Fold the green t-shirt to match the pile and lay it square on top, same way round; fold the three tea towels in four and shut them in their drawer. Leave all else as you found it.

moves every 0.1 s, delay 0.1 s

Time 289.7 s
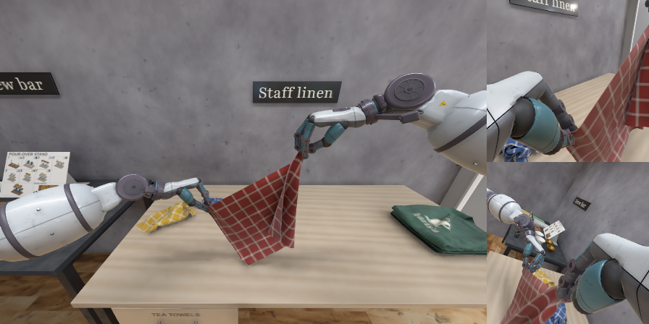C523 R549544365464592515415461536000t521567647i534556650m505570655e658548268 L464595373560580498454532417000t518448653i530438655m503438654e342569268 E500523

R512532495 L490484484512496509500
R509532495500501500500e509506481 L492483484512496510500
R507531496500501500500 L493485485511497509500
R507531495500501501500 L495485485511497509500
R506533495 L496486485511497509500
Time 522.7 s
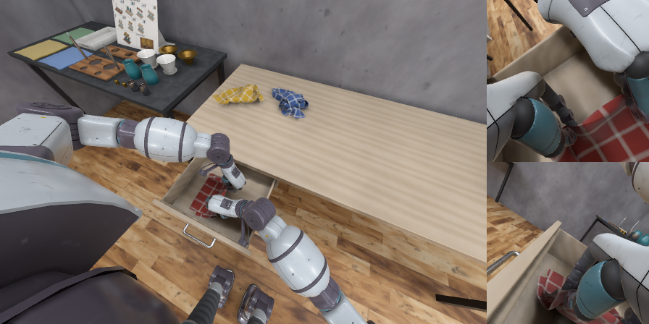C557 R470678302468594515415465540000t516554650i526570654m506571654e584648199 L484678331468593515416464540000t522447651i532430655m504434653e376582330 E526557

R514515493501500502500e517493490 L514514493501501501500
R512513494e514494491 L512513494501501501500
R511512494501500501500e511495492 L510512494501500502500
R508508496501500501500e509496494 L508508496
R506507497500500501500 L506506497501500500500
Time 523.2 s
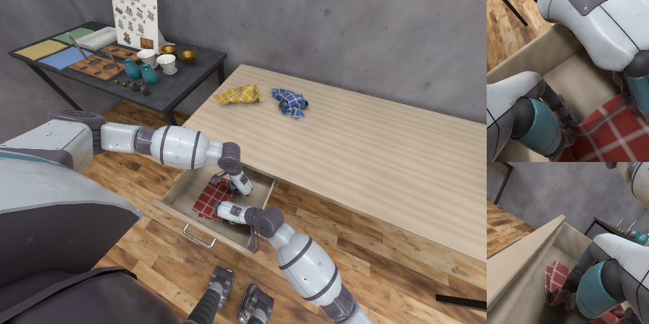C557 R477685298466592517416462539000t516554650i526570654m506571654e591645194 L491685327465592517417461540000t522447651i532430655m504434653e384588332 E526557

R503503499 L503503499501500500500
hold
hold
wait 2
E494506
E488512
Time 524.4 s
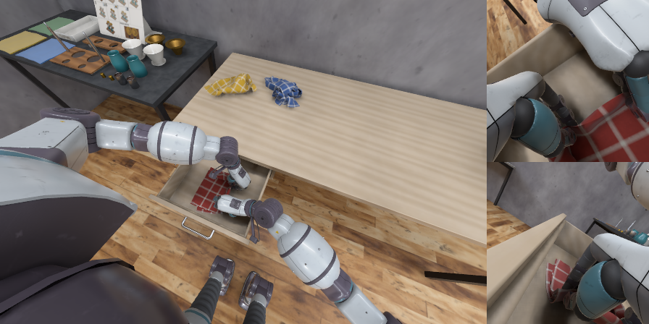C560 R475685298464592515415461535000t516554650i526570654m506571654e594643199 L487685327464592516415460536000t522447651i532430655m504434653e380588327 E523560

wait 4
R501500500 L501500499
R503500499 L503500499
R504500498 L504500499
R504501498 L504500500
R504501499 L505500500
R504500499 L505500499
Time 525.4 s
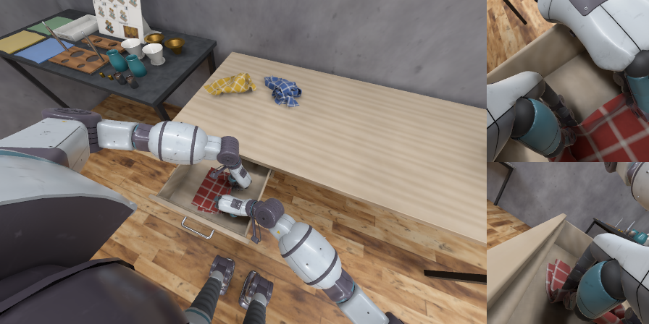C560 R476685297464592515415461535000t516554650i526570654m506571654e595643198 L489685327464592516415460536000t522447651i532430655m504434653e381589327 E523560

R505500498500501500500 L505500499
R505500498 L505500499
R504500498 L505500499
R502500499
R501500499 L502500500
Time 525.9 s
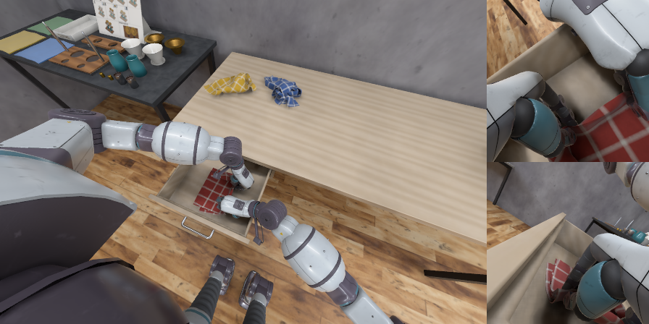C560 R479685296464592516415461536000t516554650i526570654m506571654e597642197 L491685326464592516415460536000t522447651i532430655m504434653e383591328 E523560

R501500500
L501500500
hold
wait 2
R500500499t509527488i503478491m501489495 L501499500t503472486i497524489m502508496
R501499499t507512496i503488496m500494498 L501499499t501486494i497515494m502503498
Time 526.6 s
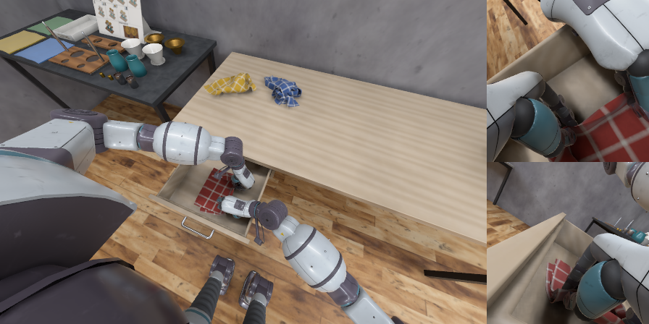C560 R479685296464592516415461536000t516554650i526570654m506571654e597642197 L492685326464592516415460536000t523447651i533430655m504434653e384591328 E523560

R502499499t506492502i504501500m500503500 L502499499t499505501i495500499m501495501
R502499499t505491503m500501501 L502499499t498507502i493498500m500496501
R502499499t505487503i502506501m500505501 L502499500t500511502i496496499m500493501
R502499499t502492502i501504501m500502501 L502499500i498497500m500497501
R502499499t500494500i500505500m500504499 L502499499t500506500i499495500m500496500
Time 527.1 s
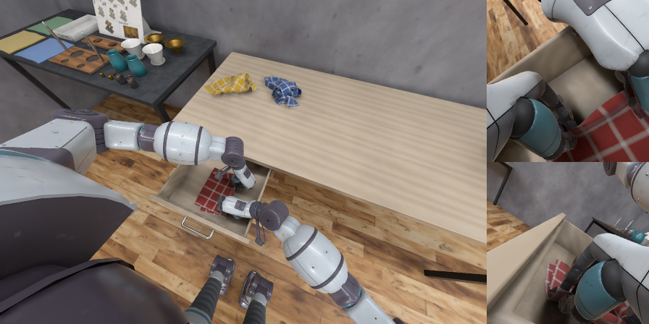C560 R480685296464592516415461536011t522542653i530573655m506574655e598641196 L493685326464592516415460536007t521456653i530429654m506428654e384591328 E523560

Rt500500499i500501500m500500499 L501499499t500501500i500498500m500499500
R502499500t500498500i500503500m500503500 L501499499t500503500i501496500m500496500
R502499499t500495500i500506500m500506500 L501499499t500506500i501493500m500493500
Rt500494500i500506500m500507500 L501499500t500507500i500493500m500492500
R500500500 L501499500m500495500
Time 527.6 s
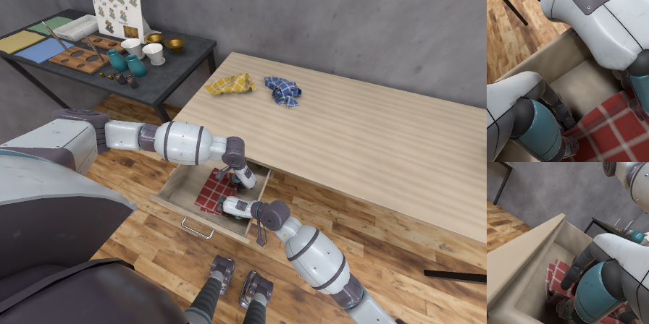C560 R481684295464592516415461536022t522537653i530579654m506579654e599641195 L493684325464592516415460536021t521462653i530421654m506421654e385591328 E523560

Rt500498500
Lt500501500
hold
hold
R501495499e504498503 L501496499499500499500
R502490498499500499500 L503491499499500498500
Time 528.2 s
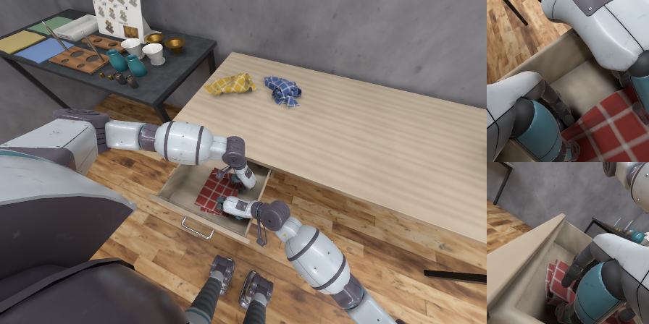C560 R481684295464592515415461536028t521534653i530582655m506583654e599641196 L494684325464592515415461536027t521466653i529418654m506418654e384591328 E523560

R504485498499500498500 L505485499499500497500
R505482497499499498500 L506482498499500497500
R507480498498500498500 L505481498498499497500e497490503
R509479498498501498500 L504482498498499497500
R510479498499501498500 L503482498498500496500
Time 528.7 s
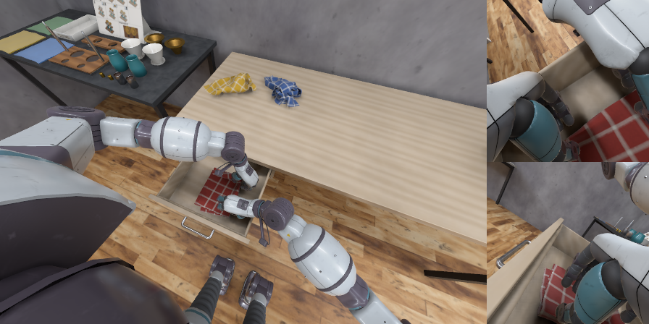C560 R484675294467594513414465537028t521534653i530582655m506583654e601639196 L496675325469594513413466536027t521466653i529418654m506418654e383587329 E523560

R510480497499501499500e509496499 L502484497498500496500
R511479498500502499500e510495499 L502483498498500496500
R512479499500502499500e509495498 L502484498498500496500
R512479499500502499500e509494498 L501485499498500496500
R513480500499502499500 L500486499498500496500
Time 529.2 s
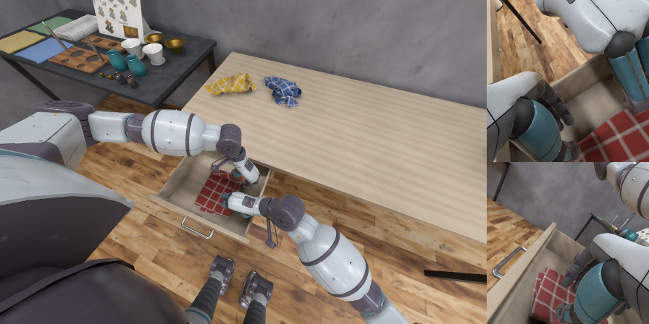C560 R490664293470594514415467540028t521534653i530582655m506583654e606637195 L498666323476597510411474537027t521466653i529418654m506418654e378583328 E523560

R514481501499502500500 L500487499498500496500
R515481501499502500500 L501488500499500496500
R515483501500502499500 L501490500499500497500
R512485501 L500492500498500497500
R509490501500501499500e509494502 L499495500
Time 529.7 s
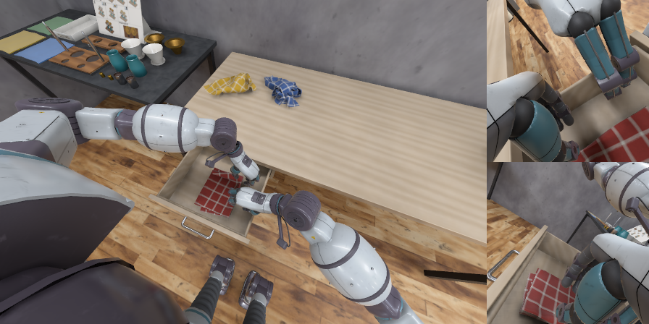C560 R498654293471595515416468543028t521534653i530582655m506583654e611633194 L498660323483598508409481538027t521466653i529418654m506418654e375580327 E523560

R507493501 L499497500499500498500
L500498500
R501499500
hold
hold
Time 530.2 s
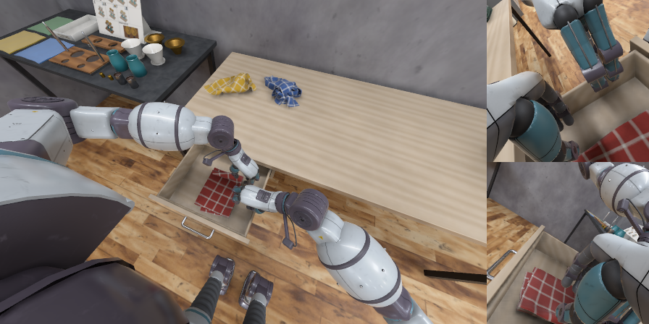C560 R500651293472595515416469544028t521534653i530582655m506583654e613632195 L498659323485599506409484538027t521466653i529418654m506418654e374579327 E523560

R505494501499502500500 L498500501
R510488502499504500500 L496500501
R515481503500506500500e494504488 L493501501500500499500
R519477504500507500500e482511482 L490501501499500498500
R522474506500508500500e476515482 L487501501499500498500
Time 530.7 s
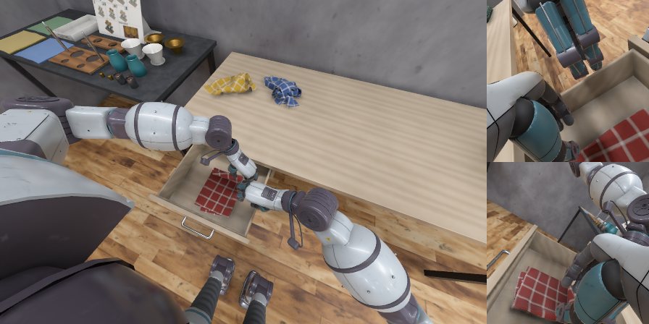C560 R506644295473595516420469551028t521534653i530582655m506583654e610634190 L495659323486599505409485538027t521466653i529418654m506418654e370578325 E523560

R524473508500509499500e473515486 L486501502499500498500
R525474509500509499500e469517490 L484503503499500498500
R526475511500510499500e466518496 L483503503500500497500
R526477513500510499500e463519502 L481505502501500496500
R526477514500510498500e461519508 L479506502503500495500
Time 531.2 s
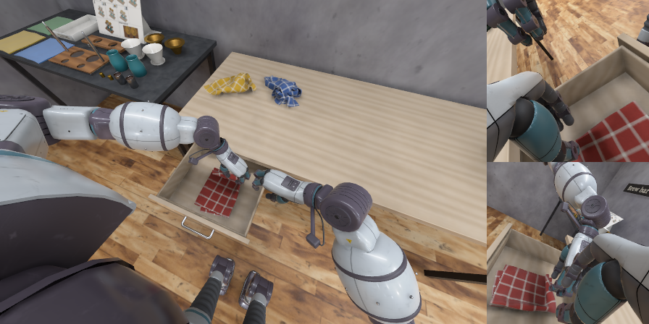C560 R520630300476595520430468564028t521534653i530582655m506583654e594642185 L487660324491599505408490538027t521466653i529418654m506418654e362572319 E523560

R527478515500509498500e459518514 L476509502505500495500
R528479517500509499500e469514520 L473511502505500495500
R528480519500510499500e472512525 L473513503505500494500
R529481519500510499500e477510528 L474515504505500494500
R529482520500510499500e474509531 L476516503505501494500
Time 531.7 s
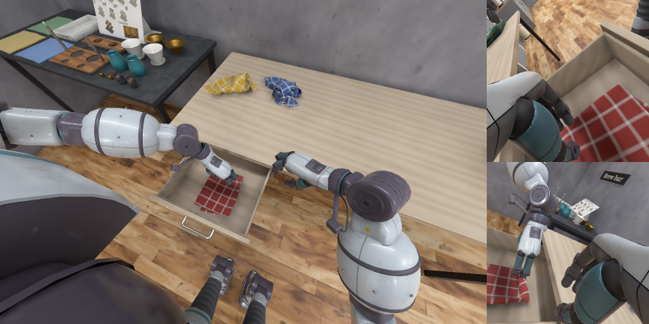C560 R535619309480595524442468575028t521534653i530582655m506583654e578650195 L474666326502599514408496538027t521466653i529418654m506418654e350563309 E523560

R529484521499510499500e481505531 L478515502504501495500
R528486522499510499500e494500528 L482514502503500496500
R529487522500510498500e505497525 L487514502502500498500
R529489522500509499500e508497523 L489514502
R529489523500509499500e509496522 L490513502
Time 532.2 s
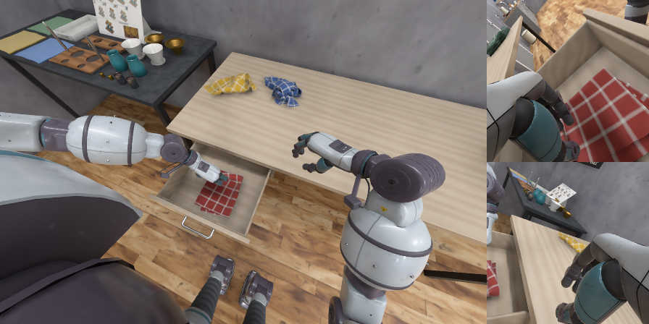C560 R551611320485595526455470584028t521534653i530582655m506583654e575650209 L465674328508598519408500539027t521466653i529418654m506418654e347560305 E523560

R529490523500509499500e509496521 L490514502
R529491523501509499500e508496520 L492514501
R526494522501509499500e507496517 L494513501
R522495519500508499500 L496511501
R517496514500506500500 L498508501
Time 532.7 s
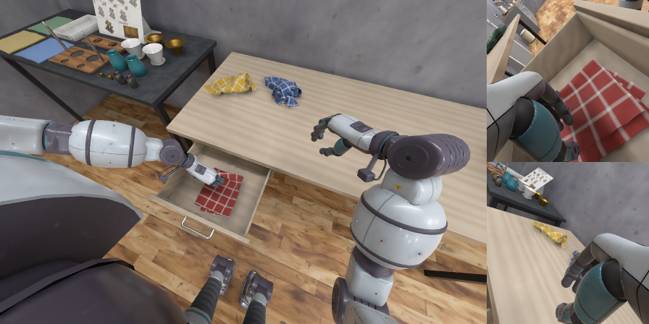C560 R566607332490595528469470590028t521534653i530582655m506583654e579647220 L461681328508598519408500539027t521466653i529418654m506418654e347562304 E523560

R512497510501504500500 L499506500
R506499505 L499503500
hold
R500500500
hold
hold
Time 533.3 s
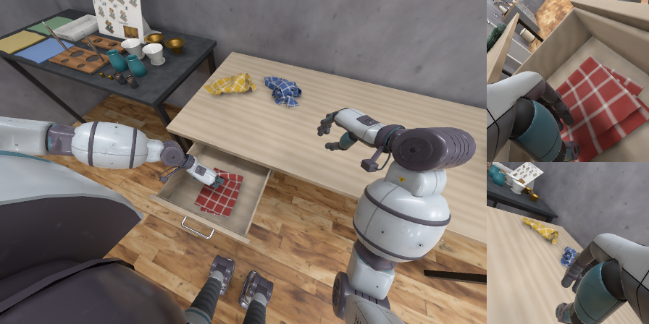C560 R569606335491595529472469591028t521534653i530582655m506583654e580647222 L461683328507598519408499538027t521466653i529418654m506418654e347562305 E523560

L500502500
L500504500
L500505500
L500505500
L500504500
L500504500
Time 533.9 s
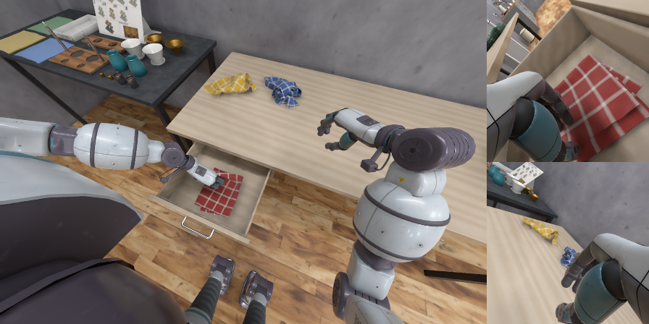C560 R569606335491595529472469591028t521534653i530582655m506583654e580647222 L461685328507598519408499539027t521466653i529418654m506418654e348564305 E523560

L500505500
L500505500
L500504500
L500504500
L500505500
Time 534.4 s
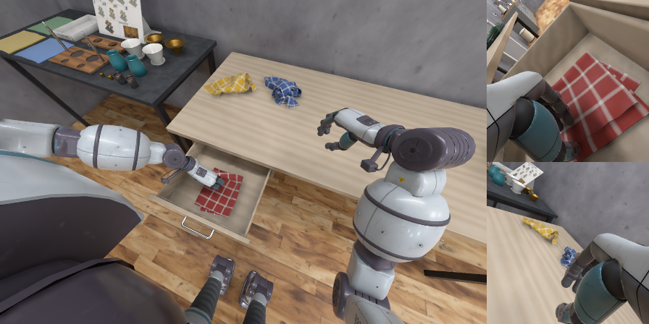C560 R569606335491595529472469591028t521534653i530582655m506583654e580647222 L461687328507598519408499539027t521466653i529418654m506418654e348565305 E523560

L500505500
L499499500i501499501
L499499501i501498501
hold
hold
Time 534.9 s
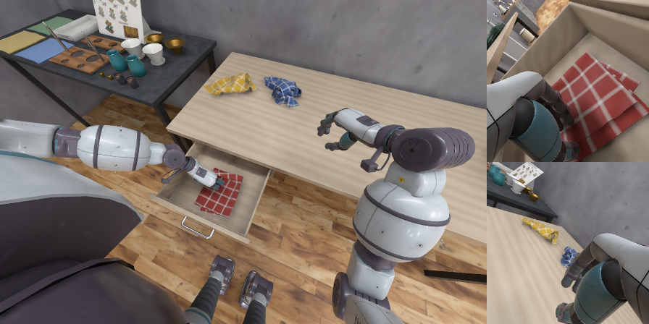C560 R569606335491595529472469591028t521534653i530582655m506583654e580647222 L461687328508598519408500538028t521466653i530418654m506418654e348565305 E523560

Li500499501
hold
L500499500
L500496500i500498500
L500495500
Li500500499
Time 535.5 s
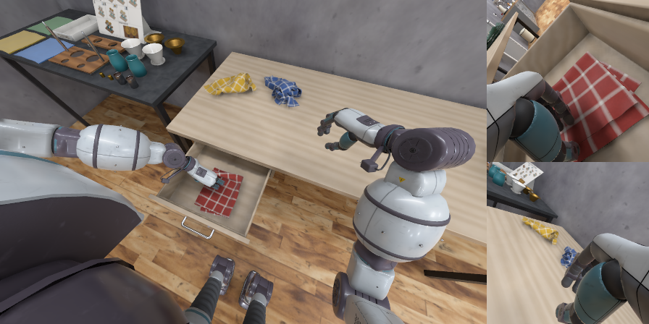C560 R569606335491595529472469591028t521534653i530582655m506583654e580647222 L461686328507598519408499539028t521466653i530417655m506418654e348564305 E523560

Li500501500
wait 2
L501500502
L502500503
L502501505
L502501505
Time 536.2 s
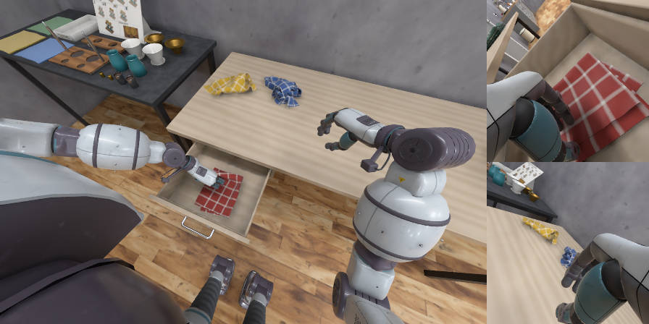C560 R569606335491595529472469591028t521534653i530582655m506583654e580647222 L461686329507598519408499539028t521466653i530418655m506418654e348565305 E523560

L502501505
L502500505
L502500505
L503501505
L503501505
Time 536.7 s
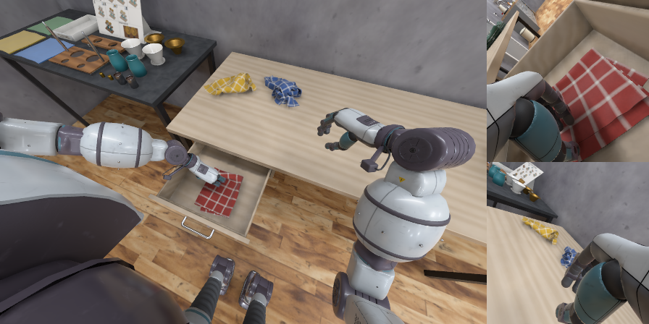C560 R569606335491595529472469591028t521534653i530582655m506583654e580647222 L462686332507598519408499539028t521466653i530418655m506418654e349566306 E523560

L502501506
L502501506
L502501505
L502500505
L502500505
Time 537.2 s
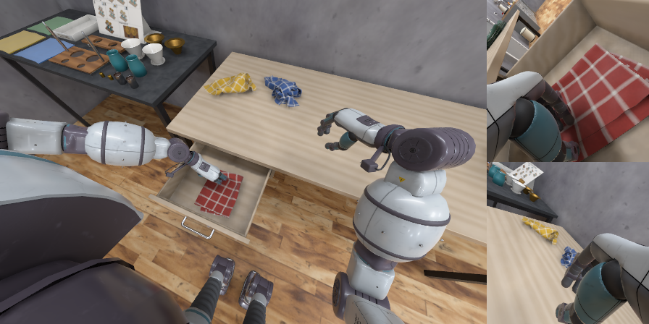C560 R569606335491595529472469591028t521534653i530582655m506583654e580647222 L464687335507598519408499538028t521466653i530418655m506418654e351568307 E523560

L502500505
L502500505
L502500506
L502500506
L503500506
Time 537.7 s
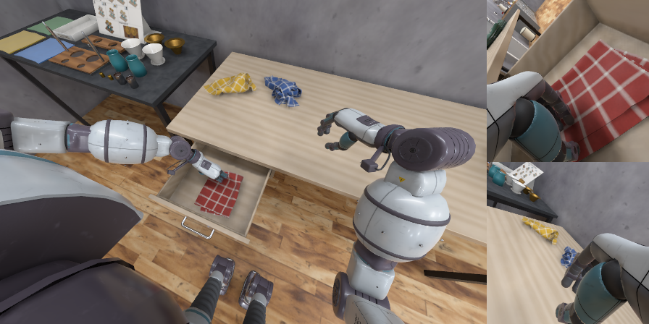C560 R569606335491595529472469591028t521534653i530582655m506583654e580647222 L465687338507598519408499539028t521466653i530418655m506418654e352569308 E523560

L503500505
L502500505
L501500505
L502500506
L502500506
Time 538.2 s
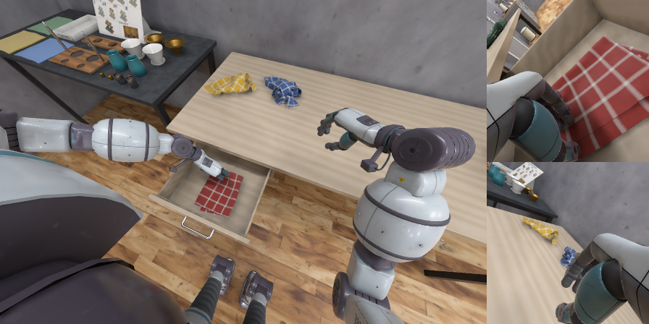C560 R569606335491595529472469591028t521534653i530582655m506583654e580647222 L466687341507598519408499539028t521466653i530418655m506418654e353570309 E523560

L502500505
L502500505
L502500505
L502500505
L502500505
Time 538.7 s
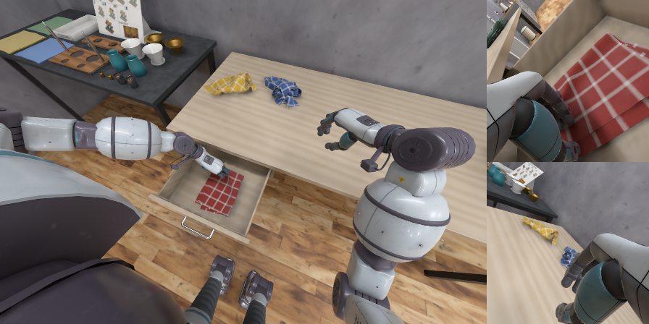C560 R569606335491595529472469591028t521534653i530582655m506583654e580647222 L467686344507598519408499538028t521466653i530418655m506418654e354571310 E523560

L503500506
L502500506
L502500506
L502500505
L502500505
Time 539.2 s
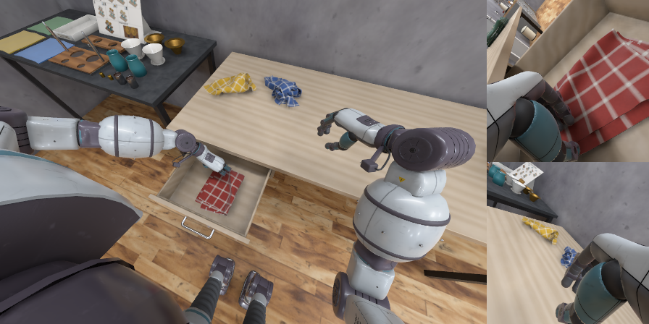C560 R569606335491595529472469591028t521534653i530582655m506583654e580647222 L468686347507598519408499539028t521466653i530418655m506418654e355572311 E523560

L502500506
L502500506
L502500505
L502500505
L502500506
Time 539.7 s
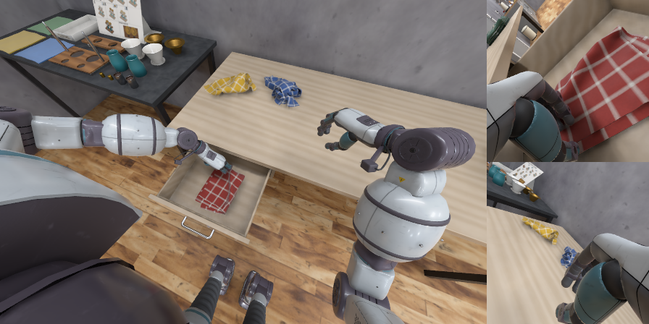C560 R569606335491595529472469591028t521534653i530582655m506583654e580647222 L469686350507598519408499538028t521466653i530418655m506418654e356573312 E523560

L502500505
L502500504
L501500503
hold
hold
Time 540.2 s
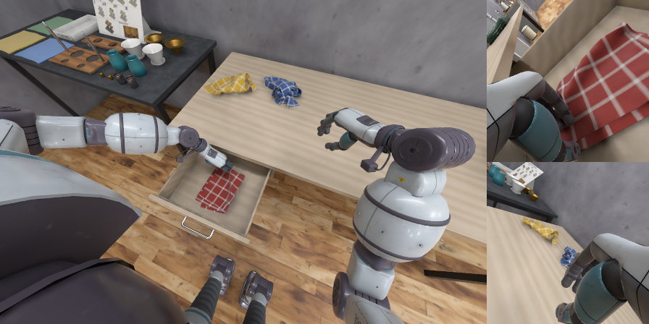C560 R569606335491595529472469591028t521534653i530582655m506583654e580647222 L470686352507598519408499539028t521466653i530418655m506418654e357574313 E523560

L500495500e499494502
L500490500
L499483499
L498480497
L496477497499499500500
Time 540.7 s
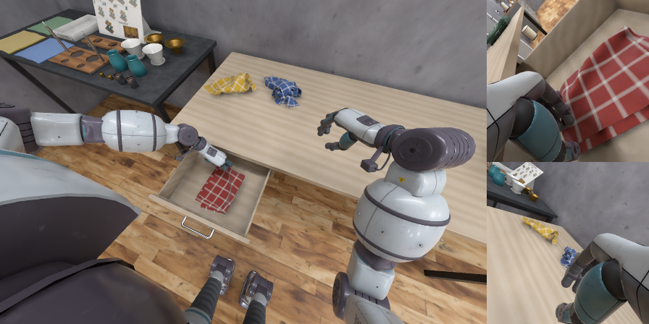C560 R569606335491595529472469591028t521534653i530582655m506583654e580647222 L470681351507598519408499538028t521466653i530418655m506418654e355569313 E523560

L494477496497498501500
L491477495496497501500
L488478494496497501500
L486478493496497501500
L484478493496497501500
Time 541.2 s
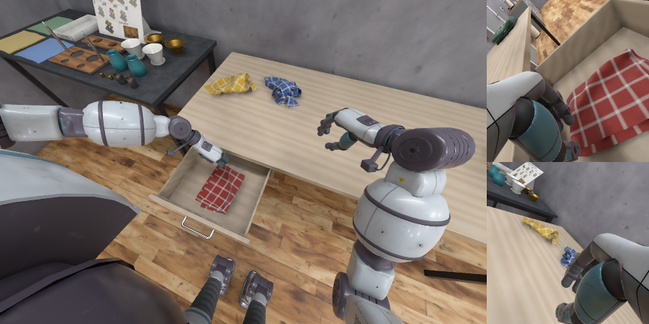C560 R569606335491595529472469591028t521534653i530582655m506583654e580647222 L465669348505599515406500534028t521466653i530418655m506418654e349561309 E523560

L484479493496496501500
L484480494496496500500
L484480494496496499500
L483481496496495499500
L483481496496495498500
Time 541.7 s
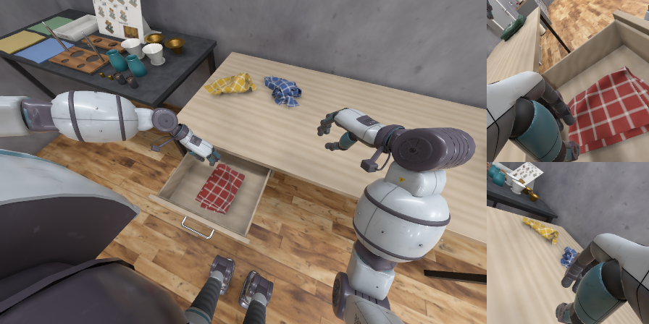C560 R569606335491595529472469591028t521534653i530582655m506583654e580647222 L456658345504600508404502527028t521466653i530418655m506418654e343550302 E523560

L482481496496495498500
L481482497496495498500
L481483498496495498500
L482485499496495498500
L483487499497496499500
